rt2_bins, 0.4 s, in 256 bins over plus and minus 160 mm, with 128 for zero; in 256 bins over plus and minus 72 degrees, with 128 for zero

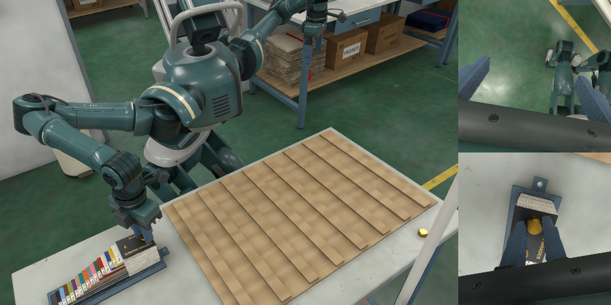R 152 -490 898, -1 0 -100, 100 -5 -1, 20. L 273 359 1014, 1 1 -100, 1 -100 -1, 110. Base. Camera 615 -836 1570, -40 66 -63, 88 48 -6

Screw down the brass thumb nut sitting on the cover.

0 128 128 128 127 128 86 255 128 128 128 128 128 128 0 128 128 128
